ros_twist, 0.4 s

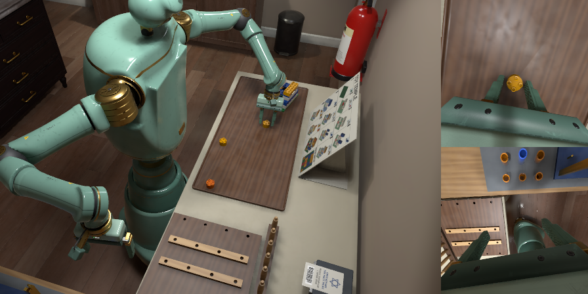R 158 -562 225, 0 0 -100, -99 -17 0, 110. L 441 288 30, 0 -25 -97, -100 0 0, 44. Base. Camera 546 -927 1091, -18 68 -72, 96 28 2

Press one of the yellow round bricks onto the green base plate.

right_twist: {linear: {x: 0.000, y: 0.000, z: 0.000}, angular: {x: 0.00, y: 0.00, z: 0.00}}
right_gripper: {position: 0.110}
left_twist: {linear: {x: 0.001, y: -0.001, z: -0.001}, angular: {x: 0.00, y: 0.00, z: 0.00}}
left_gripper: {position: 0.007}
cmd_vel: {linear: {x: 0.000, y: 0.000}, angular: {z: 0.000}}
